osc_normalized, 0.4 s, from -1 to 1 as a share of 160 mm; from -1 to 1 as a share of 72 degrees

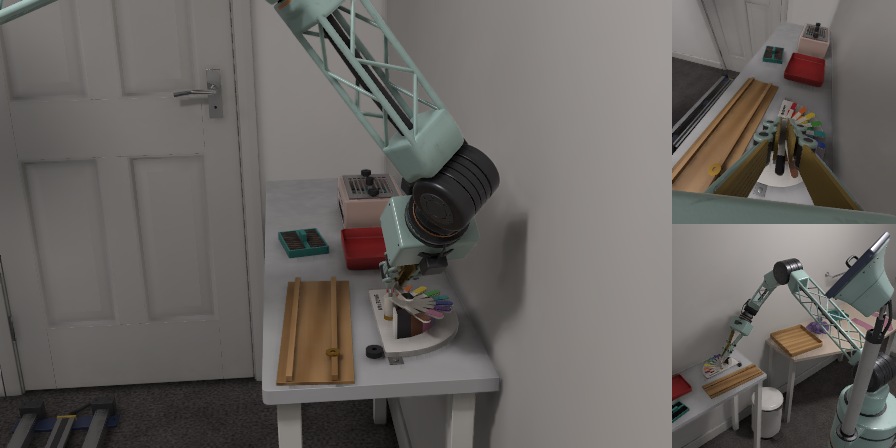R 906 188 111, -11 72 -68, 99 15 0, 10. Base. Camera 723 -995 649, 6 93 -35, 100 -8 -2

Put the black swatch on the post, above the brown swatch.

[-0.003, 0.006, -0.065, -0.007, -0.004, 0.001, 0.91, 0.000, 0.000, 0.000]
